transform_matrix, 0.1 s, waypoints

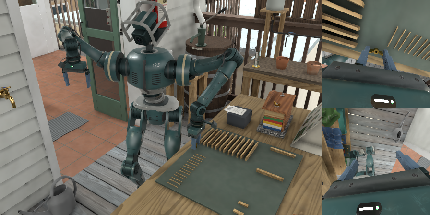R 351 -300 326, 0 0 -100, 0 -100 0, 110. L 371 323 43, 1 -1 -100, 96 -28 1, 39. Base. Camera 1591 449 920, -85 -21 -47, -23 97 -3
right matrix: 1.000 0.000 0.000 0.351 0.000 -1.000 0.001 -0.300 0.000 -0.001 -1.000 0.326; gripper: 0.110
left matrix: 0.285 0.959 0.010 0.371 0.959 -0.285 -0.010 0.323 -0.007 0.012 -1.000 0.043; gripper: 0.039
base: 0.000 0.000 0.000

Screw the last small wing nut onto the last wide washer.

right matrix: 1.000 0.000 0.000 0.350 0.000 -1.000 0.001 -0.299 0.000 -0.001 -1.000 0.326
left matrix: 0.286 0.958 0.008 0.366 0.958 -0.285 -0.010 0.343 -0.007 0.010 -1.000 0.073; gripper: 0.029
